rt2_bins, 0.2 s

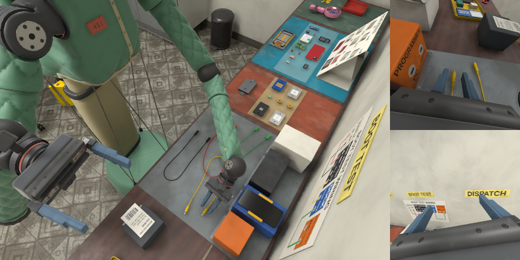R 623 -470 671, 99 15 -8, 16 -98 11, 110. L 706 -233 39, -14 -77 -63, -98 18 0, 32. Base. Camera 827 -511 1058, -30 47 -83, 85 52 -1

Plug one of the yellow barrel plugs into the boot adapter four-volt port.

0 128 128 128 128 128 128 0 127 126 123 129 127 133 181 128 128 128
